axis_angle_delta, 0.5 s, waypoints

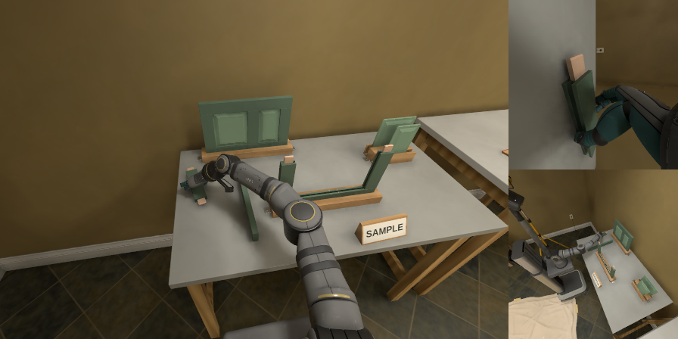R 681 256 14, 62 15 -77, -23 97 0, 50, tips 13 8 104, 18 71 105, 3 71 105. Base. Camera 28 149 661, 73 -13 -67, -18 -98 0

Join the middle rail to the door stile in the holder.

position: 0.0 0.0 0.0; rotation: -0.98 -0.10 -0.16 0.1; gripper: 2.7; thumb: 0.0 1.0 0.0; index: 0.0 -0.8 0.0; middle: 0.0 -0.6 0.0
base: 0.0 0.0 0.0
